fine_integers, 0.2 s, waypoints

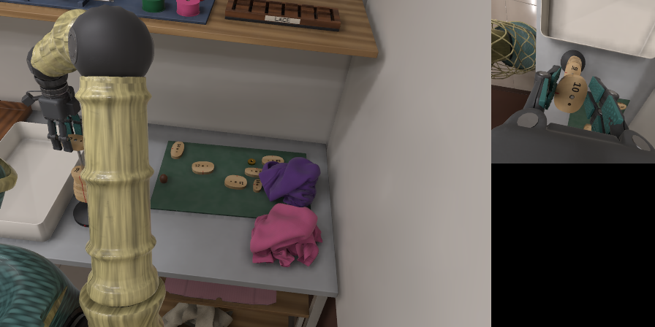R 611 140 307, 0 0 -100, 100 -3 0, 52. Base. Camera -204 -415 1058, 74 6 -67, 15 -99 8
61144,13991,30682,22547,21852,-65,5232,0,0,0

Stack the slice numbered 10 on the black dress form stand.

61161,13977,28767,22546,21850,-58,5018,2,2,2
